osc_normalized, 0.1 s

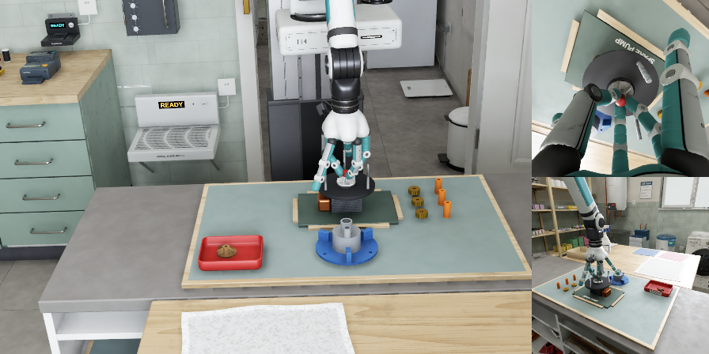R 577 8 112, 0 0 -100, 49 87 0, 8, tips 0 -12 145, 95 -31 143, 8 10 146, -7 9 145, -98 -32 142. Base. Camera 2062 -191 849, -90 1 -44, 4 100 -6

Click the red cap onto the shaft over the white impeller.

[0.000, 0.000, 0.000, 0.000, 0.000, 0.000, 1.00, 0.000, 0.000, 0.000, 0.000, 0.000, 0.000, 0.000, 0.000, 0.000, 0.000, 0.000, 0.000, 0.000, 0.000, 0.000, 0.000, 0.000, 0.000]
